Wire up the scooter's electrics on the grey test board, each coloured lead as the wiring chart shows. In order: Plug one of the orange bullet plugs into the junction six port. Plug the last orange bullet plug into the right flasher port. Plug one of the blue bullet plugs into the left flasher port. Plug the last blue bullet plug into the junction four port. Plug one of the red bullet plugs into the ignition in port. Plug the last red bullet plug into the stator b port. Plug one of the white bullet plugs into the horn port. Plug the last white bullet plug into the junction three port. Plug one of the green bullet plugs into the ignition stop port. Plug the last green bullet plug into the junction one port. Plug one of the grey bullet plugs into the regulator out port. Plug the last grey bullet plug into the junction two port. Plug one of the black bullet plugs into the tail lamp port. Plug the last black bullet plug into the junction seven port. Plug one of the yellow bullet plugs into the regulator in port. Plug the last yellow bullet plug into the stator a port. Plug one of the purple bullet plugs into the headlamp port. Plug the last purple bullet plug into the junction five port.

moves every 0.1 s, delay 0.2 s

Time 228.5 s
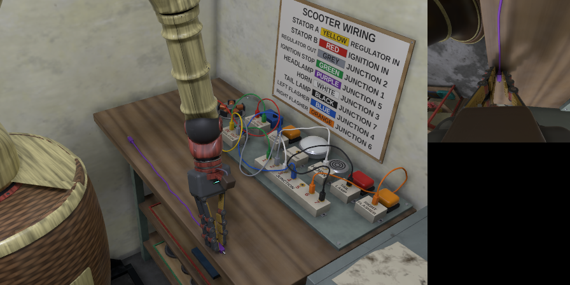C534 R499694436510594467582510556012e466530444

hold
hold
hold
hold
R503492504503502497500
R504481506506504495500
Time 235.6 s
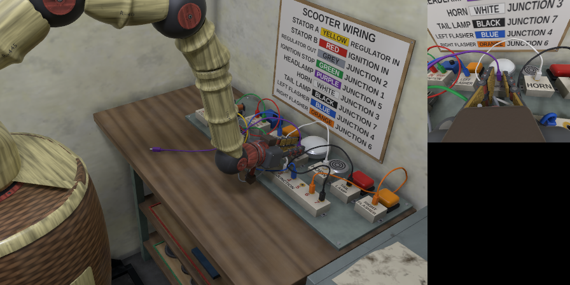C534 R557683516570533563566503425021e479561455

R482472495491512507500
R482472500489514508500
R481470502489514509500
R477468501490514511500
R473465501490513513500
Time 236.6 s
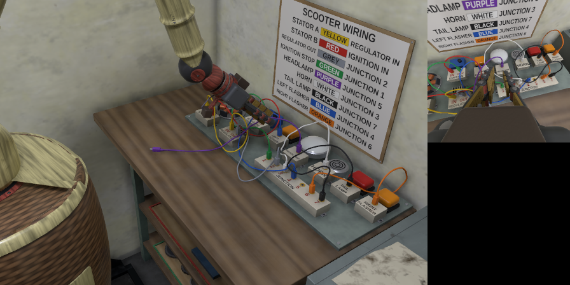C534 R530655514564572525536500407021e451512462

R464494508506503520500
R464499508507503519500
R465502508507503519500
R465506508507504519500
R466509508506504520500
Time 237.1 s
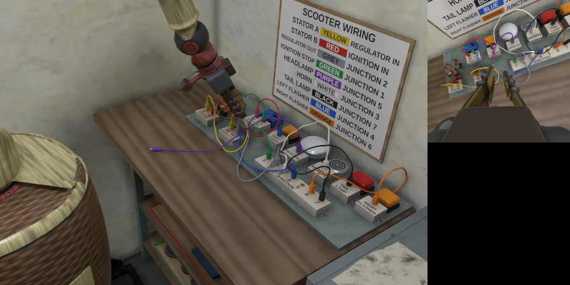C534 R512653518539587530527520406021e446504458

R467512509505504520500
R468514510505505520500
R469517510503505520500
R468519509501505520500
R468520510499505520500
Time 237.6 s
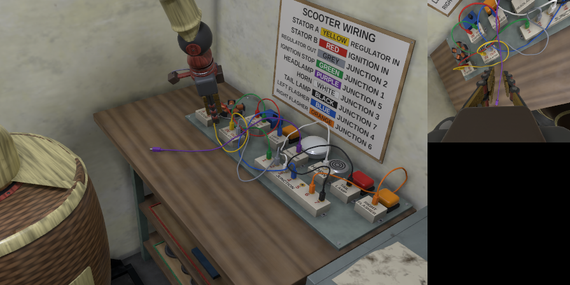C534 R495660523511593535509534406021e448508459

R468522510497504519500
R468525511494503518500
R468527512491502518500
R469529511488500516500
R471528510487498512500
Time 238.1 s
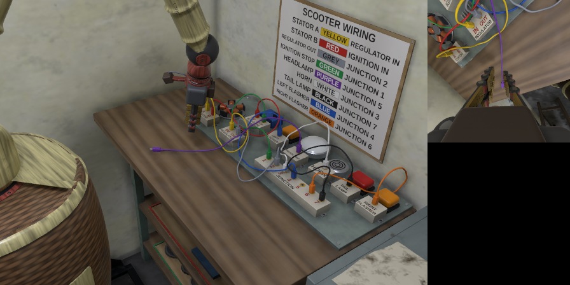C534 R479673529481595526492525404021e454519470

R476524507489497508500
R482517505493497505500
R491509501
R497501500
hold
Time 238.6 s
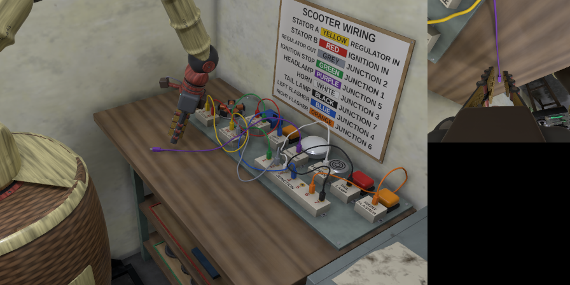C534 R468685533468594509494508400021e454532481

hold
hold
R500499499
hold
R501498498
hold
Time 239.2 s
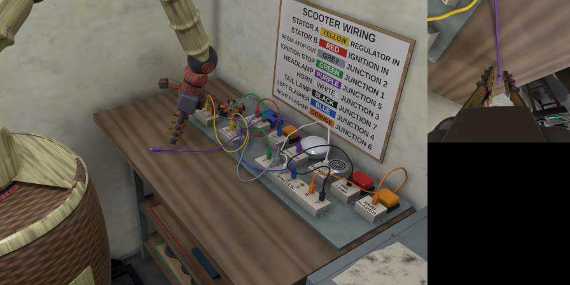C534 R468685533468594510494508401021e454532481

hold
hold
R482509499500503500500
R467518500500505500500
R467522500
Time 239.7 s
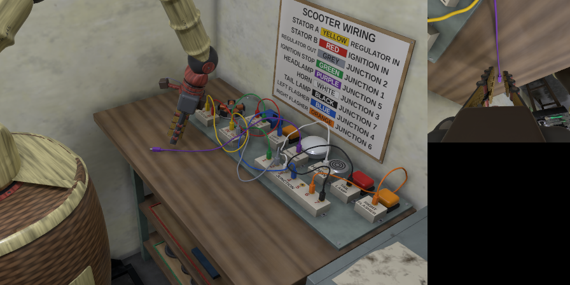C534 R468685533468594510493508401021e453532482

R481516502
R492512500
R498508499
R501503499
R501502498501500500479
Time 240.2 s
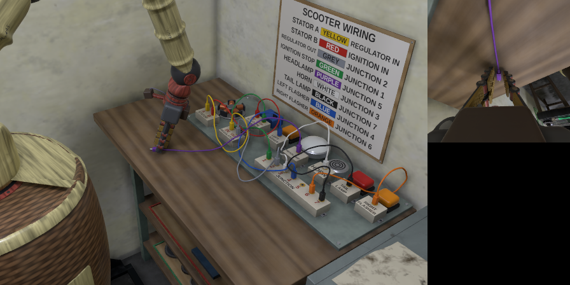C534 R457694534468594511489508401021e450537486

hold
R500502499
hold
R500502498
hold
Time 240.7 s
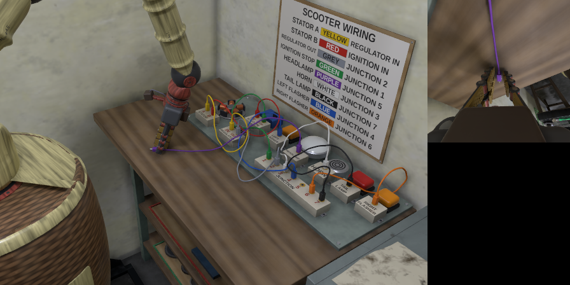C534 R457694534468594512490509401018e450537486

hold
hold
hold
hold
hold
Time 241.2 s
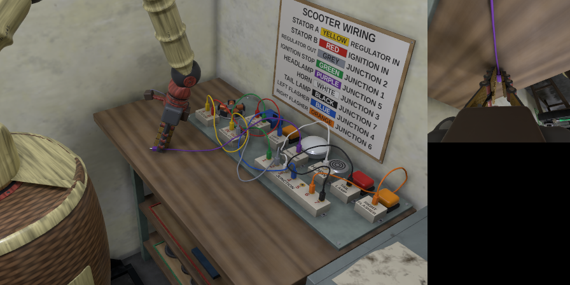C534 R457694535468594512490510401011e450537485

R501490493501500499500
R504478490504500497500
R509468489509498492500
R512468485510495488500
R517471482509493484500
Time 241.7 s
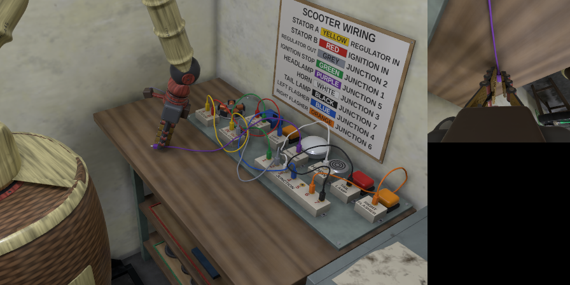C534 R459688532473595518491516402011e449529481

R521474481506492483500
R524477481503491482500
R526479481501491482500
R529481479499492481500
R533481477498493481500
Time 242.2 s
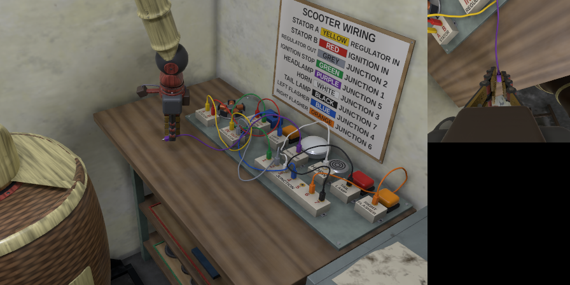C534 R470675523499596526512526404011e443514469

R536483475497493481500
R539484474496494480500
R542487472496496480500
R545488471496497479500
R548490469497498479500
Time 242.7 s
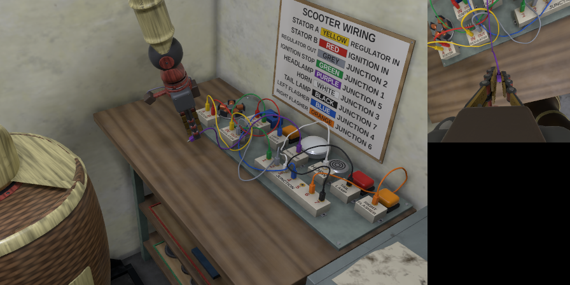C534 R489667511528593523530514406011e443506463

R549491469498498480500
R550493468499499481500
R551495470500499481500
R552498471502499481500
R552501472504499482500
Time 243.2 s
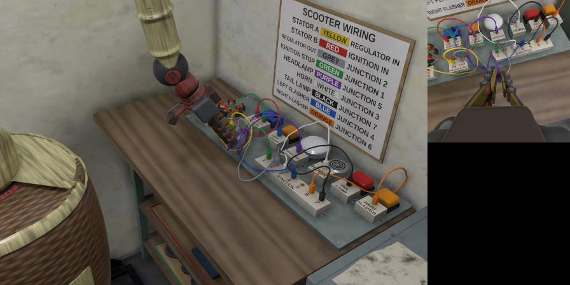C534 R514663495557579522536500407011e450509457

R551503473506498482500
R550505475508496482500
R545509478510494483500
R541512482511492483500
R534514487511490484500
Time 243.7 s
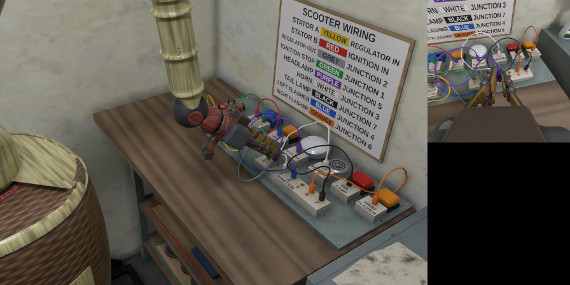C534 R541665482577555533540498409010e467525447

R526515492510489486500
R517514497508492489500
R510513501505495492500
R504508502
R500502501501499499500
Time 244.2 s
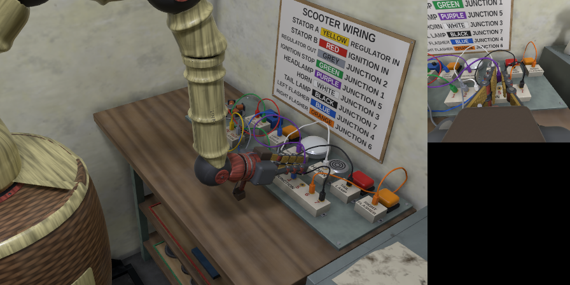C534 R554673478581532550553500415010e481548437

Re496505497
R499498500
hold
R498499500
R494499497502499501500
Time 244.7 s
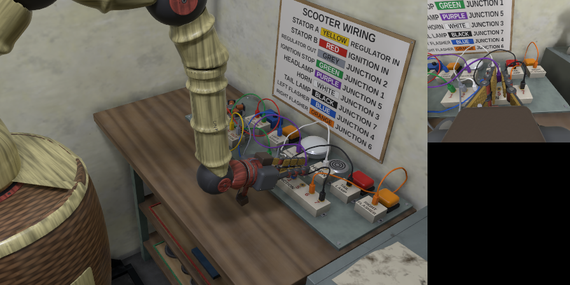C534 R555674478580531551553501415010e481550436

R490499494503499501500
R492503494
R496508497501500500500
R499512501
R500513502
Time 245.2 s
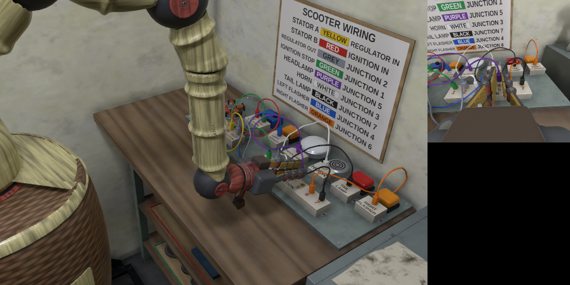C534 R552676476580530552554504416010e481552434

R502508505
R504503506
R504500505
R502500502
R500501501
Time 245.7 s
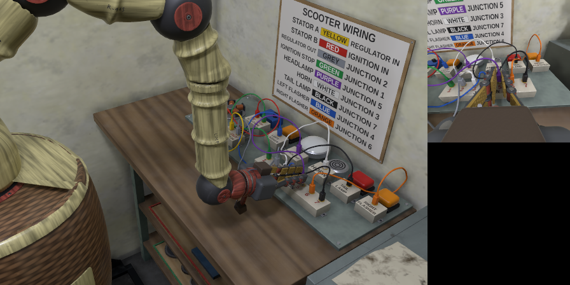C534 R554680479580530552554504416010e482557436

R499502500
R498505500
R497508500
R497510499
R497512499
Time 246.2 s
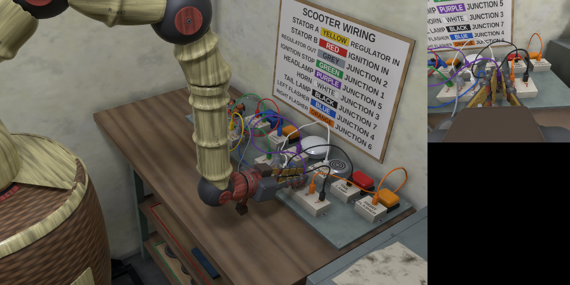C534 R554682479580529553554504416010e483559436

R497512499
R497507499
R497502500
R498497500
R498496500
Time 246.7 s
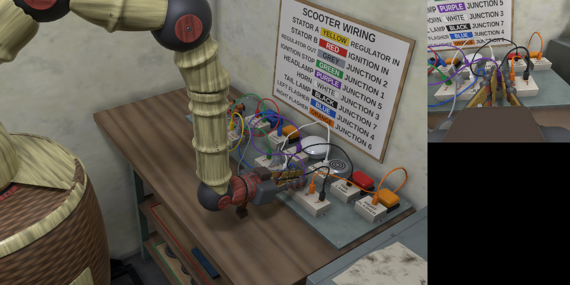C534 R554683479580528553554504416010e483561436

hold
hold
hold
R498498500
R498500500500500500510
hold
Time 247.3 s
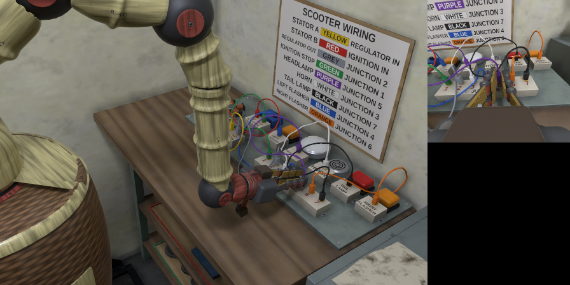C534 R555683479580530552554504416010e483559436

hold
hold
hold
hold
R497497498
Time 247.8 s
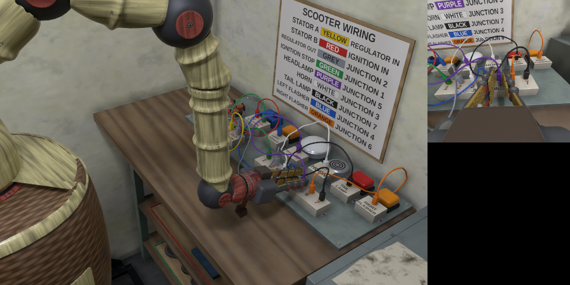C534 R554684479580530552554504416021e483560436

R486492492499500502500
R473485485498501505500
R464477482498501506500
R461473483498501504500
R461469490499500502500
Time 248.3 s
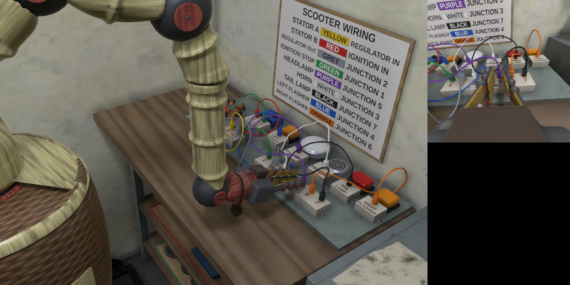C534 R547680475578535551553505415021e480550434

R461467499499498500540
R463466510499496498540
R464467518500495497540
R465469524501494495540
R465473526500493495540
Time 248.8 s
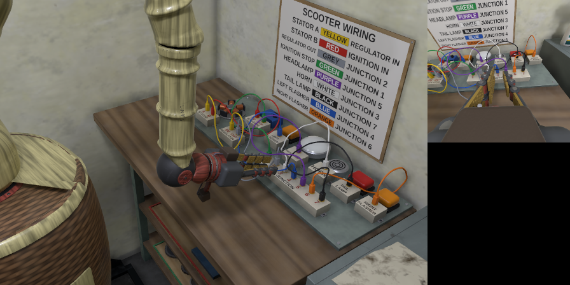C534 R528665473576538552555503417021e470533436

R470479522500494496540
R478484515501496497538
R488492507
R496497502500499499500
hold
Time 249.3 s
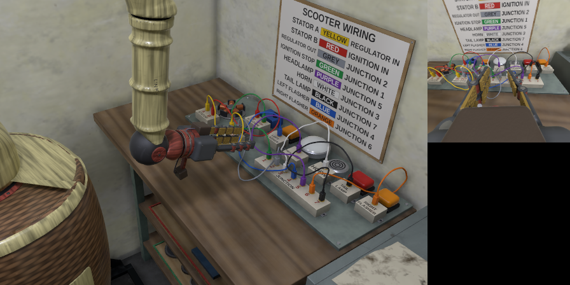C534 R514654483574533559562500422053e462527442

hold
hold
R498498499
hold
hold
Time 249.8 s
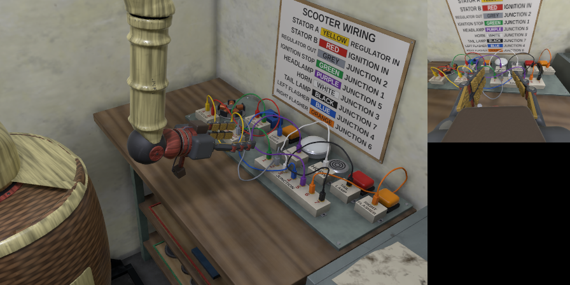C534 R514654484574533559563500422070e462527442

hold
hold
R499498500
R498498501
hold
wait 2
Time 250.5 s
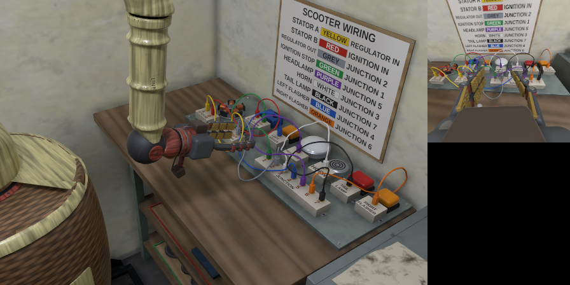C534 R513654484574533559563500422070e462527443

hold
hold
hold
hold
hold
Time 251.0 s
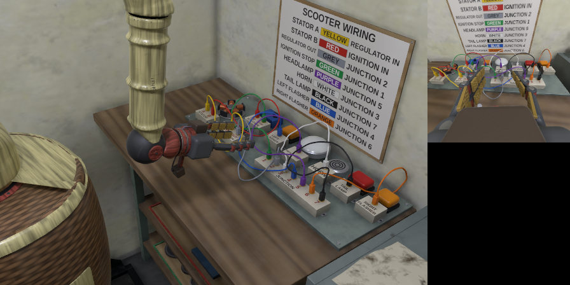C534 R513654484574533559563500422070e462527443

hold
hold
hold
hold
hold
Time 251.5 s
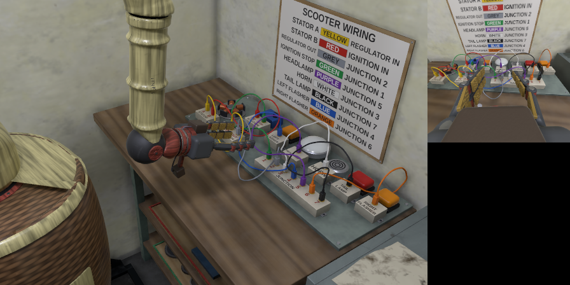C534 R513654484574533559563500422070e462527443

done
